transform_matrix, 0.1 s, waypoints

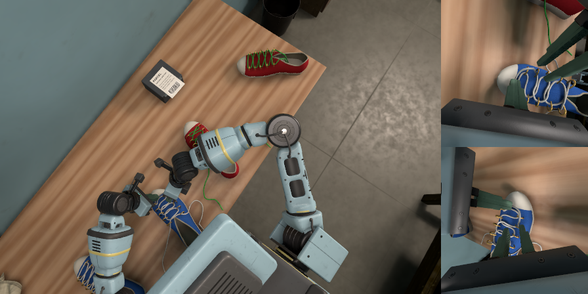R 498 -105 90, 1 52 -86, 23 -83 -50, 20. L 546 -63 60, -27 -33 -90, -96 9 26, 0. Base. Camera 350 -181 1175, 10 -16 -98, -80 -60 1
right matrix: 0.973 0.231 0.013 0.498 0.191 -0.835 0.516 -0.105 0.131 -0.500 -0.856 0.090; gripper: 0.020
left matrix: 0.007 -0.962 -0.274 0.546 -0.941 0.086 -0.326 -0.063 0.338 0.260 -0.905 0.060; gripper: 0.000
base: 0.000 0.000 0.000

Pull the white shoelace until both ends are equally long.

right matrix: 0.971 0.240 -0.005 0.467 0.228 -0.917 0.327 -0.122 0.074 -0.318 -0.945 0.092
left matrix: 0.003 -0.962 -0.273 0.545 -0.942 0.089 -0.322 -0.063 0.334 0.258 -0.907 0.056
